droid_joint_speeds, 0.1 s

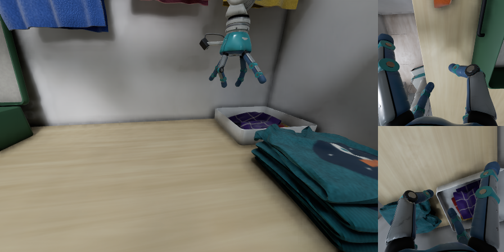R joints 111 71 -109 92 -65 76 -62, 498 -339 1001, 0 0 -100, 13 -99 0, 43, tips 0 -28 124, 93 0 111, 0 29 123, -96 0 108. L joints 95 91 -101 89 -72 78 38, 451 517 961, 0 0 -100, 90 43 0, 44, tips 0 29 123, 96 0 108, 0 -29 123, -93 0 111. Torso joints 404. Base. Head -25 22. Camera 161 -39 1034, 84 -39 -37, -42 -91 0

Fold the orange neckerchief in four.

[0.07, -0.06, 0.10, 0.38, -0.02, -0.02, 0.07, 0.66, 0.000, 0.000, 0.000, 0.000, 0.000, 0.000, 0.000, 0.000, 0.000, 0.000, 0.000, 0.000, -0.24, -0.13, -0.01, -0.75, 0.18, 0.02, -0.14, 0.65, 0.000, 0.000, 0.000, 0.000, 0.000, 0.000, 0.000, 0.000, 0.000, 0.000, 0.000, 0.000, 0.000, 0.000, 0.000, 0.00, 0.00, 0.00]
